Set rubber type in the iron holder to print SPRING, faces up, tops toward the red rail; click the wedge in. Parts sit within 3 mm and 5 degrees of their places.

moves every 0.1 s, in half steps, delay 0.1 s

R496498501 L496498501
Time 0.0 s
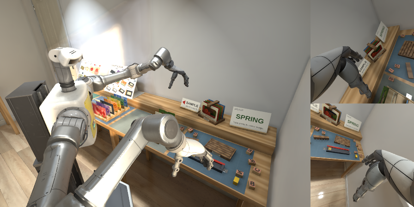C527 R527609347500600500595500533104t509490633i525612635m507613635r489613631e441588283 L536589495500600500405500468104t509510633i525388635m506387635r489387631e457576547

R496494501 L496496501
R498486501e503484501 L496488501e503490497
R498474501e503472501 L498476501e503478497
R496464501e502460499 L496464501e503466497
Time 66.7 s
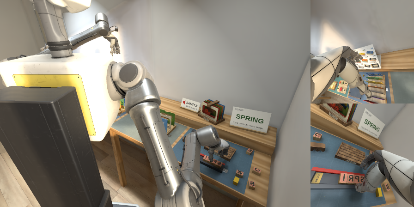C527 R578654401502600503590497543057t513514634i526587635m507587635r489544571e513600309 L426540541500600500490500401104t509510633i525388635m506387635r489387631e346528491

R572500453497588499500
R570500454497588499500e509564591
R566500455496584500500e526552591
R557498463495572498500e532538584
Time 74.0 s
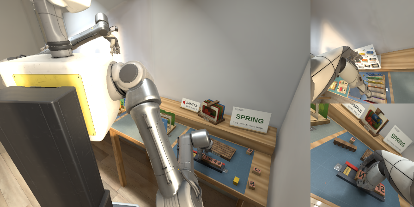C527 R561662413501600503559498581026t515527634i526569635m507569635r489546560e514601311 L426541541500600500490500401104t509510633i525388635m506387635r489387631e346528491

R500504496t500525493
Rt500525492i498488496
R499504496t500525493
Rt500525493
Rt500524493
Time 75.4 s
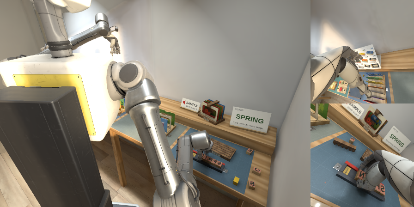C527 R562663413501600504559496580031t515526633i526573636m507573636r489546560e512602310 L426541541500600500490500401104t509510633i525388635m506387635r489387631e346528491

R499496498t498488501i500511500m500510500r500498506
R497492499t497484500i500511500m500511500r500497507
R499484503t499493500m500507500r500499506
R499470513t500500499r500500505
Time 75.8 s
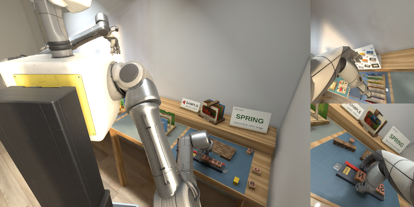C527 R562661413501600504559496580059t512511634i526586636m507586636r489543568e512601310 L426541541500600500490500401104t509510633i525388635m506387635r489387631e346528491

R500460532500498500500t501504500r500500503
R502464561r500500502
R504478588500496500500
R504490612500494500500e566540594
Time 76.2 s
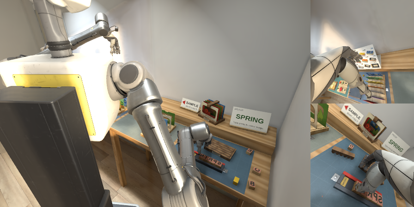C527 R562655425501600504558496581056t513515634i526586636m507587635r489544571e521605318 L426540541500600500490500401104t509510633i525388635m506387635r489387631e346528491

R505494624499492498500
R506496626499494498500
R503496619500494500500
R501494603500494500500
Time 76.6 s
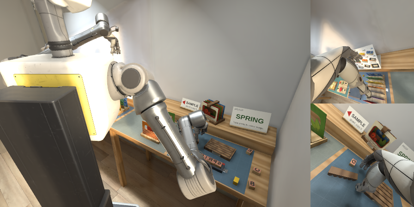C527 R564655449501600503555497584056t513515634i526586636m507587635r489544571e531612336 L427541541500600500490500401104t509510633i525388635m506387635r489387631e346528491

R501494581
R502496549501498497500
R500498523
R498498507502498499500
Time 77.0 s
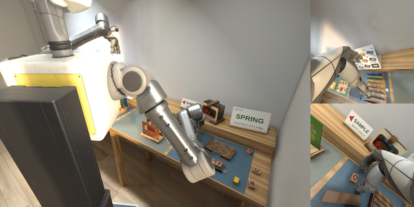C527 R564655464502600502552497585056t513515634i526586636m507587635r489544571e536615354 L426541541500600500490500401104t509510633i525388635m506387635r489387631e346528491

hold
hold
hold
hold
hold
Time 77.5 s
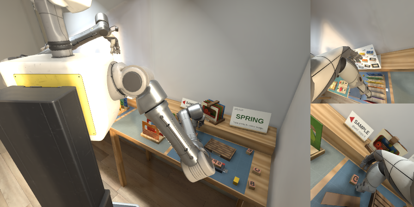C527 R564655465502600503552497586056t513515634i526586636m507587635r489544571e537615355 L426541541500600500490500401104t509510633i525388635m506387635r489387631e346528491

hold
R497508497t501503500i500496500m500496500
R497520497t501505500i500495500m500495500
R497530499i500495500m500495500
R497534499t501504500i500494500m500495500
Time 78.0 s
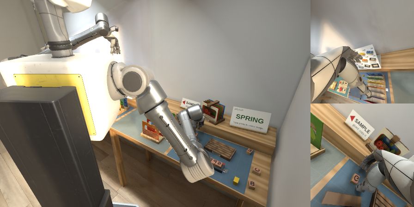C527 R564657464502600503552497586050t513517634i526583636m507584635r489544571e536616354 L426541541500600500490500401104t509510633i525388635m506387635r489387631e346528491

R497532499t501504500i500494500m500495500
R497526499i500494500m500495500
R497516499t501504500i500494500m500495500
R497508497t501504500i500494500m500495500
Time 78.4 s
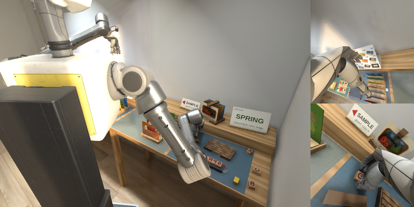C527 R564664464501600503552497586038t514522634i526576636m507578635r489544571e533618355 L426541541500600500490500401104t509510633i525388635m506387635r489387631e346528491

Ri500494500m500495500
R499500498t501504500i500494500m500495500
Rt500499500i499499500m500495500
Rt500501500i499497499m500499500
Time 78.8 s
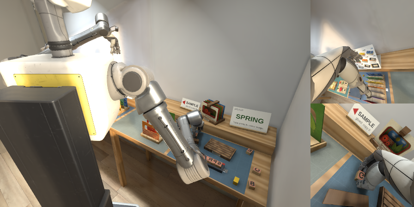C527 R564665464502600503552497586030t514525634i526570636m507572636r489544571e532618355 L426541541500600500490500401104t509510633i525388635m506387635r489387631e346528491

Rt501511498i499493498m500496498r500500499
Rt502521495i499489497m500493496r500500497
Rt503528492i498487496m500489495
R497490499t502527492i498487496r500500497
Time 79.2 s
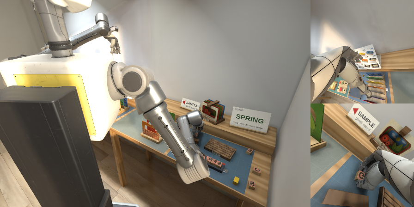C527 R564665464502600503552497586027t515526634i526568636m507570635r489544569e532618355 L426541541500600500490500401104t509510633i525388635m506387635r489387631e346528491

R497480497t502526493i498486496m499489496r500500497
R497460493500490500500t502526493r500500497
R496444484500476500500t502526492r500500497
R494444474498456501500t502526492i497486495r500501497
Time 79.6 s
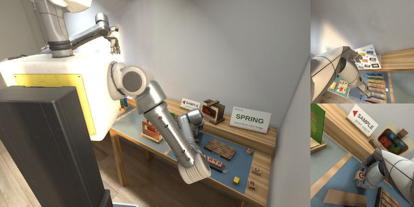C527 R564660464502600503547497588026t515526634i527568636m507570635r489544565e538614352 L426541541500600500490500401104t509510633i525388635m506387635r489387631e346528491

R492458462496436501500t502526492r500501497
R491474454496418501500t502526492r500501497
R491488448496410501500t502526492r500501498
R490494446496408501500t502526492r500501498
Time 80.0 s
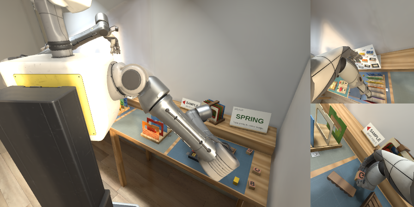C527 R563653457501600501508499600026t515526634i526568636m507570635r489545562e553595344 L427540541500600500490500401104t509510633i525388635m506387635r489387631e346528491

R488496447494408500500t502526492r500502499e595330545
R491496448494408500500t502526492e563378559
R488496447496408500500t502526492
R486494447497406499500t502526492
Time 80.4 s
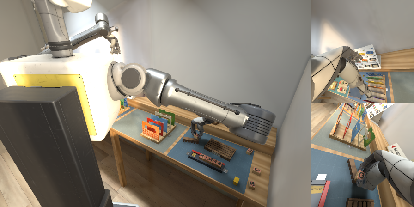C527 R561653446503600498444504582026t515527634i526568636m507570635r489547560e572563349 L426541541500600500490500401104t509510633i525388635m506387635r489387631e346528491

R485494446497406499500t502526492
R488494447497406497500t502526492
R488496447497406497500t502526492
R488498447497406497500t502526492
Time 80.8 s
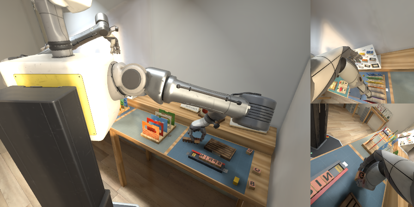C527 R558653435507600500404506528026t515527634i526568636m507570635r489547560e574559355 L426540541500600500490500401104t509510633i525388635m506387635r489387631e346528491

R488498447498406494500t502526492
R487498445500406494500t501526492
R487498445500410496500t501526492
R491504454500422496500t501526492
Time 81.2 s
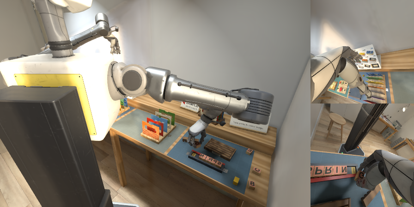C527 R556653422508599506412510454026t515527634i526568636m507570635r489547560e576556360 L426541541500600500490500401104t509510633i525388635m506387635r489387631e346528491

R492512462499436496500t501526492
R495512476499458498500t501526492
R498508488500480500500t501526492
R498502494500492500500t501526492
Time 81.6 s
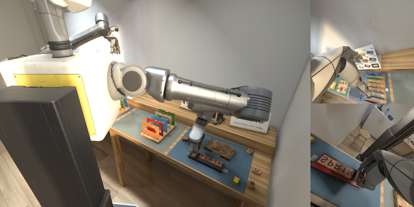C527 R555655416507599510436512424026t515527634i526568636m507570635r489547560e576556361 L426541541500600500490500401104t509510633i525388635m506387635r489387631e346528491

R497500497499498498500t501526492
R497498497t501526492
Rt501526492
Rt501526492
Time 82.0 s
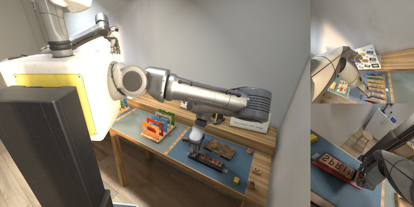C527 R555656416507599510438512422026t515527634i526568636m507570635r489547560e576557361 L426541541500600500490500401104t509510633i525388635m506387635r489387631e346528491

Rt501526492
Rt501526492
Rt501526492
Rt501526492
Rt501526492
Rt500526492
R499506498499502496500t500526492
R499512498498504494500t500526492
R499516498t500526492
R497516499499500498500t500526492
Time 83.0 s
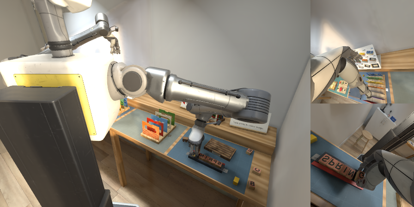C527 R555658416510599508437512423026t515526634i526568636m507570635r489547560e576559362 L426541541500600500490500401104t509510633i525388635m506387635r489387631e346528491

R497514499t500526492
R497510499t500526492
R496506495t500526492
R495502491498500501500t500526492
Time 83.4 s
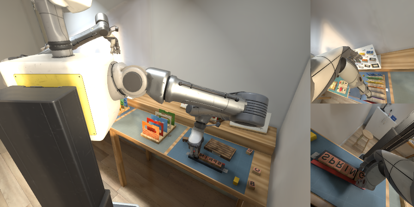C527 R555661416510599508438512423026t515526634i526568636m507570635r489547560e575562362 L426541541500600500490500401104t509510633i525388635m506387635r489387631e346528491

R498500494493500505500t500526492
R501500502487500509500t500526492
R501500504483500513500t500526492
R503500503485500512500t500526492i498487496
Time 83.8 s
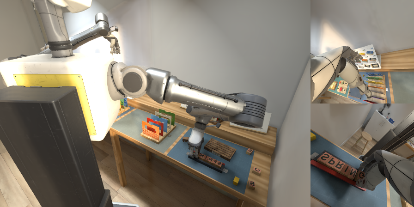C527 R555662415505600501437504422026t515526634i526568636m507569635r489547560e575565365 L426541541500600500490500401104t509510633i525388635m506387635r489387631e346528491

R504500500490500506500t500527492
R504502499t500527492
R501504497t500526492
R499504498t500526492
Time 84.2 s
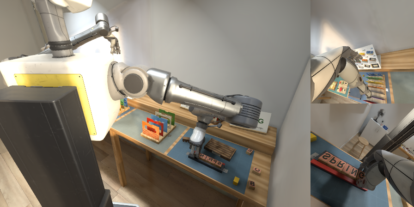C527 R556662415501600495437497422026t515526634i526568636m507569635r489547560e575567368 L427541541500600500490500401104t509510633i525388635m506387635r489387631e346528491

Rt499526492
Rt499526492
Rt499526492
Rt499526492
Rt499520495i499489497m500492498
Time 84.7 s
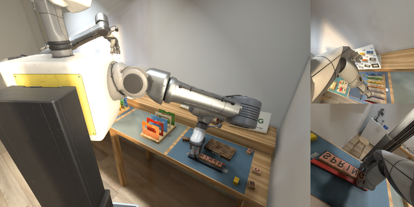C527 R556663415501600495437497422026t515527634i526569636m507570635r489547560e575567368 L426541541500600500490500401104t509510633i525388635m506387635r489387631e346528491

Rt500507499i500496499m500497499
R499500498t500499500i499500500m500500499
R499498498i499500500m500500499
Rt500499500i499501500m500500499
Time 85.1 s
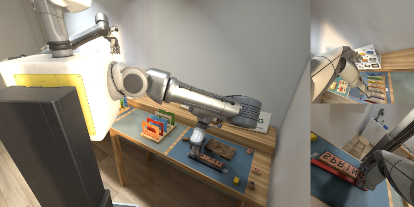C527 R556663415501600495437497422029t514525634i526570636m507571635r489547560e575567368 L426541541500600500490500401104t509510633i525388635m506387635r489387631e346528491

Rt500499500m500501500
Rt500497500i500503499m500503500
R497496499t499493500i500508499m500507500r500499503
R497494499t498490500i500512499m500510500r500497507
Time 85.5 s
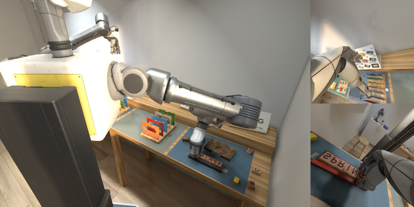C527 R556663415501600495437497422032t514524634i525572636m507573635r489547560e575567368 L426541541500600500490500401104t509510633i525388635m506387635r489387631e346528491

R499488498t498489500i500512500m500511500r500497507
R500482496t499493500i500509500m500508500r500498506
R509470486t500498500m500505500r500499504
R523460472t500502500r500500503
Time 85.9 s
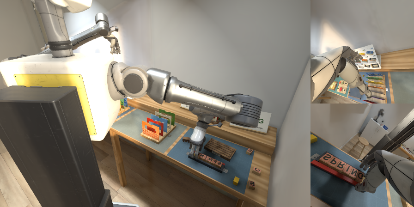C527 R556660415501600495437497422058t512512634i525586635m507586635r489543569e576563367 L426541541500600500490500401104t509510633i525388635m506387635r489387631e346528491

R544466447501500502500
R564478426503500501500
R580490412503500501500
R585496403503500501500
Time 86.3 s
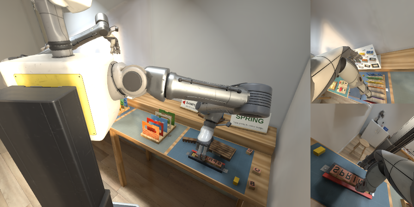C527 R565654405500600496437497422057t513514634i525587635m507587635r489544571e577552362 L426541541500600500490500401104t509510633i525388635m506387635r489387631e346528491

R587498402503500501500
R586496405
R573496416502500499500
R558498433502498499500
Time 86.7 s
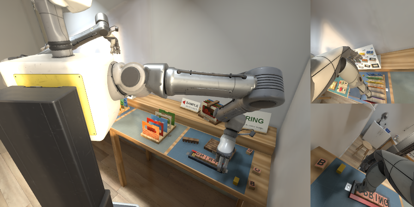C527 R586654383499600498437498422057t513515634i525587635m507587635r489544571e577538355 L426541541500600500490500401104t509510633i525388635m506387635r489387631e346528491

R535498458
R517498478
R503498490499500498500
hold
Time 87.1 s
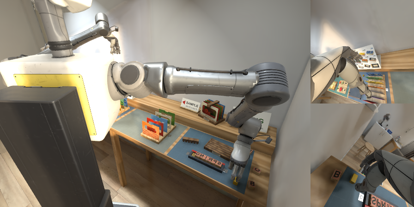C527 R593654376498600499438499422057t513515634i525587635m507587635r489544571e576537354 L426540541500600500490500401104t509510633i525388635m506387635r489387631e346528491

R497496499
hold
hold
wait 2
R497510499t501504500i500497500m500497500
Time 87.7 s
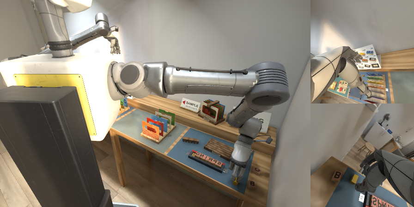C527 R593654375499600499437499422057t513515634i525587635m507587635r489544571e576537353 L426541541500600500490500401104t509510633i525388635m506387635r489387631e346528491

R497522499t501505500i500495500m500495500
R497530499t501505500i500495500m500495500
R497532499t501504500i500495500m500495500
R497532497t501504500i500495500m500495500
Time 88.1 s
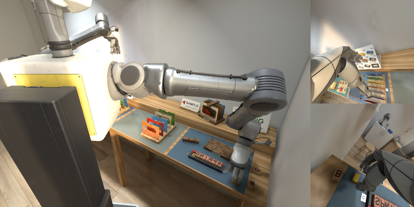C527 R593659375499600499437498422047t513519634i525583635m507582635r489544571e576544352 L426541541500600500490500401104t509510633i525388635m506387635r489387631e346528491

R497526499t501504500i500495500m500495500
R497516499t501504500i500495500m500495500
R497508499t501504500i500495500m500495500
Rt501504500i500495500m500495500
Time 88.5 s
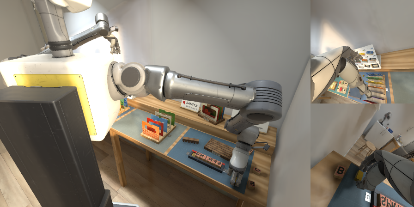C527 R593664375499600499437498422037t514524634i525577635m507577635r489544571e575549352 L426541541500600500490500401104t509510633i525388635m506387635r489387631e346528491

Rt501504500i500495500m500495500
Rt501504500i500495500m500495500
Rt500501500i500499500m500499500
Rt501508498i500497499m500497499r500500499
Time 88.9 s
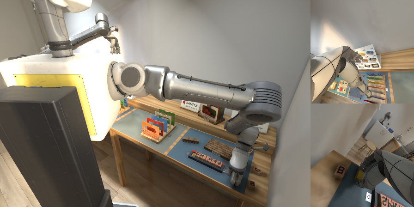C527 R593665375499600499437499422029t515526634i526571636m507571636r489544571e575549352 L426541541500600500490500401104t509510633i525388635m506387635r489387631e346528491

Rt501516496i499494498m499494497r500500497
Rt502519495i499492498m499492497
R497492499t501518495r500500497
R496482500t501518495i499490497m500491496r500500497
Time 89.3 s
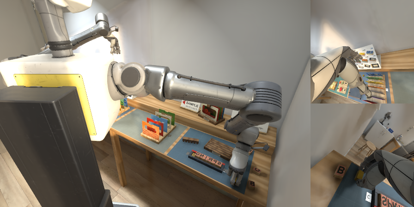C527 R593665375499600499437499422027t515528634i526571635m506571635r489544568e575549352 L426541541500600500490500401104t509510633i525388635m506387635r489387631e346528491

R491464505t501518495r500500497
R480448516501500497500t501518495r500500497
R460446535503500497500t501518495m500491497r500501497
R442454555506498498500t501518495r500501497
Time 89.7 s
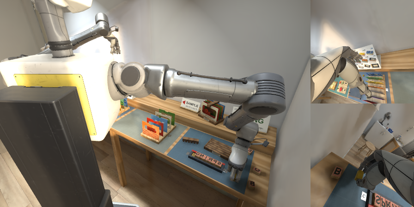C527 R591658377500600499437500422027t515528634i526571635m507571635r489544565e576541353 L427541541500600500490500401104t509510633i525388635m506387635r489387631e346528491

R425472572507500497500t501518495r500501497
R416488582507500495500t501518495r500501498
R411496586509500495500t501518495
R411498586509500496500t501518495r500502499
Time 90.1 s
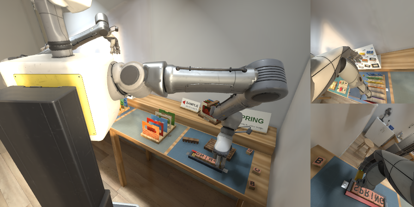C527 R574652394504600504438506422027t515528634i526571635m507571635r489545561e577538357 L426541541500600500490500401104t509510633i525388635m506387635r489387631e346528491

R410500584509500496500t501518495
R414502582507500497500t501518495
R427508571507500497500t501518495
R442512555507500497500t501518495
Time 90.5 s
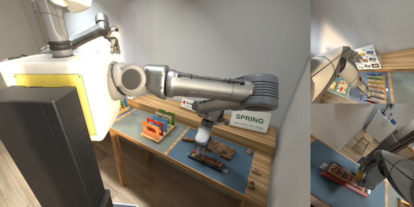C527 R559653410507599509439511422027t515528634i526571635m507571635r489547560e577548360 L426541541500600500490500401104t509510633i525388635m506387635r489387631e346528491

R464512533t501518495
R480506516t501518495
R493502503t501518495
Rt501518495
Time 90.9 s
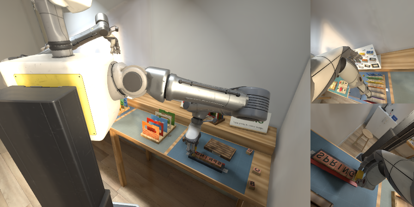C527 R550655419509599512439514422027t515528634i526571635m507571635r489547560e576558363 L426541541500600500490500401104t509510633i525388635m506387635r489387631e346528491

Rt501518495
Rt501518495
Rt501518495
Rt501518495
Rt501518495
Rt501518495
Rt501518495
Rt501518495
R497500499t501518495
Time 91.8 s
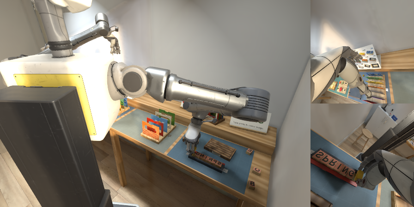C527 R550655419508599512439515422027t515528634i526571635m507571635r489547560e576558363 L426541541500600500490500401104t509510633i525388635m506387635r489387631e346528491

R495506498505498496500t501518495
R494512496509498495500t501518495
R495512493509498495500t501518495
R499512492t501518495
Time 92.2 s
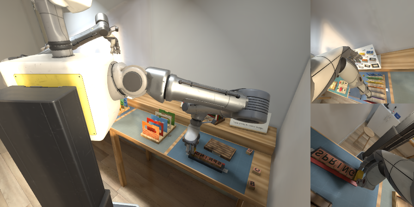C527 R550657419511598516440519422027t515528634i526571635m507571635r489547560e576558362 L426541541500600500490500401104t509510633i525388635m506387635r489387631e346528491

R502514493t501518495
R500514496t501518496
R499508498497500503500t501518496
R499502498491500505500t501518495
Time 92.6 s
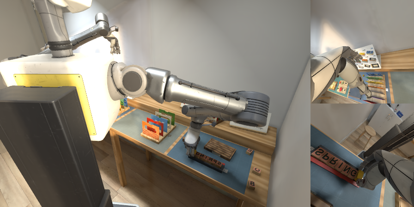C527 R550661418510598516440519422027t515528634i526570635m507571635r489547560e575561361 L426541541500600500490500401104t509510633i525388635m506387635r489387631e346528491

R501500502487500509500t502519495
R501502504483502513500t502519495
R501502504480500514500t502520495
R501502504482500514500t502520495i498492498
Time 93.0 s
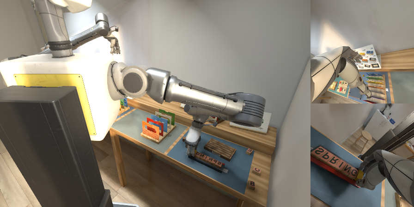C527 R551661419503600506439507421027t515527634i526570635m507571635r489547560e575563365 L426541541500600500490500401104t509510633i525388635m506387635r489387631e346528491

R501502504488500509500t502519495
R498504501t502520495
Rt502520495
Rt502520495
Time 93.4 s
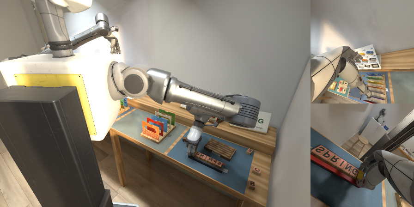C527 R551662419498600499439498421027t515527634i525570635m507571635r489547560e575567369 L427541541500600500490500401104t509510633i525388635m506387635r489387631e346528491

Rt502519495
Rt502519495
Rt502523493i499490497m499490496
R497502499t503533488i498485495m499486494r500499500
R497506499t503534488i498484495m499485494
R497508499t504534488i498483495m499484494
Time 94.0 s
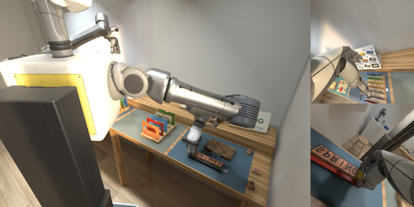C527 R551662419498600499439498421026t515528634i525570635m507571635r489547560e575568369 L426541541500600500490500401104t509510633i525388635m506387635r489387631e346528491

R497510499t503534488
R497514499t503534488
R497516499t503534487
Rt504534487m499484493
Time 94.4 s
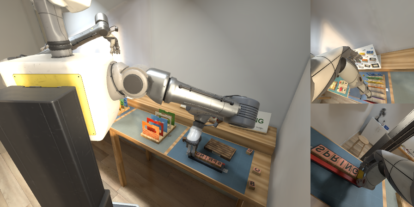C527 R551663419498600499439498421025t515529634i526570635m507570635r489546560e575568370 L426541541500600500490500401104t509510633i525388635m506387635r489387631e346528491

Rt504534487
Rt504533487
Rt504533488
Rt503533488
R497510497t503533488
R497504497t503533488
